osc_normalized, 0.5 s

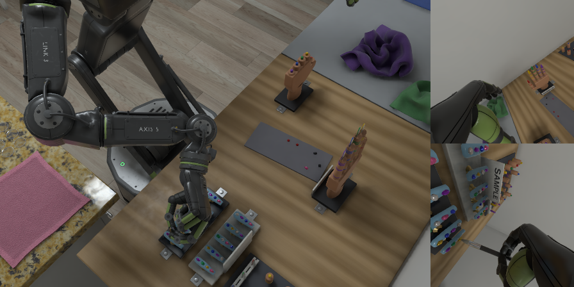R 522 -414 908, -17 -90 -40, 98 -14 -11, 1, tips 17 39 107, 18 56 110, 4 55 115, -10 43 56, -22 42 51. L 522 95 1201, 0 0 -100, -100 0 0, 96, tips 15 12 123, 21 -106 124, 4 -106 125, -13 -107 122, -28 -104 102. Base. Camera 834 -586 1757, -38 40 -84, 77 64 -4

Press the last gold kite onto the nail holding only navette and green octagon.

[0.000, 0.005, -0.033, 0.000, 0.000, 0.000, 0.99, 0.000, 0.000, 0.000, 0.000, 0.000, 0.000, 0.000, 0.000, 0.000, 0.000, 0.000, 0.000, 0.000, 0.000, 0.000, -0.001, 0.002, 0.000, 0.000, 0.000, 0.000, -1.00, 0.000, 0.000, 0.000, 0.000, 0.000, 0.000, 0.000, 0.000, 0.000, 0.000, 0.000, 0.000, 0.000, 0.000, 0.000, 0.000, 0.000, 0.000]
